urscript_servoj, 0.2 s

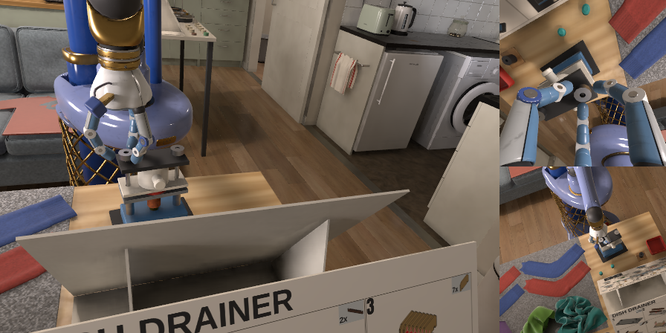R joints 14 21 -12 102 5 58 138, 468 -174 975, 0 0 -100, -96 -26 0, 34, tips 0 -25 146, 22 13 146, -22 12 146. Torso joints 504. Base. Camera 980 -381 1285, -61 61 -52, 65 75 12
servoj([0.2388, 0.3584, -0.2034, 1.7772, 0.0821, 1.0169, 2.4007])
rq_move(194)
set_thumb([0.000, -0.025, 0.146])
set_index([0.022, 0.013, 0.146])
set_middle([-0.022, 0.012, 0.146])
set_torso([0.504])
set_base([0.000, 0.000, 0.0000])

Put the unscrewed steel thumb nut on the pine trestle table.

servoj([0.1674, 0.3690, -0.2890, 1.7796, 0.1136, 1.0129, 2.7954])
rq_move(210)
set_thumb([0.000, -0.022, 0.146])
set_index([0.019, 0.011, 0.145])
set_middle([-0.020, 0.011, 0.146])
